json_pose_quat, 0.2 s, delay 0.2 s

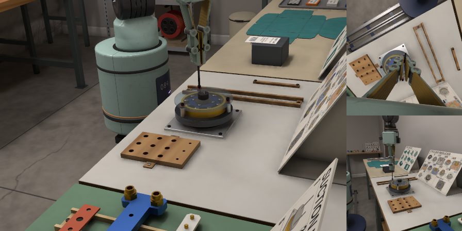R 460 -421 988, 0 0 -100, 57 82 0, 4. Base. Camera 934 -1580 1413, -39 81 -43, 91 41 -6
{"arm": {"position": [0.460, -0.421, 0.988], "rotation": [0.001, -0.296, -0.955, 0.000], "gripper": 0.004}, "base": [0.000, 0.000, 0.000]}

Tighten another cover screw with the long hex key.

{"arm": {"position": [0.460, -0.421, 0.997], "rotation": [0.001, -0.171, -0.985, 0.000], "gripper": 0.000}}
